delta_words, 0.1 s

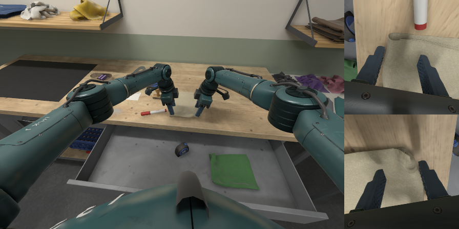R 128 489 508, -19 98 6, -9 5 -100, 50. L 2 486 517, 21 98 2, 11 -5 99, 50. Base. Head 6 46. Camera 1186, 0 72 70, 100 0 0

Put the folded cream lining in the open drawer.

R down 6 open 1 L down 6 B500500500 E500500
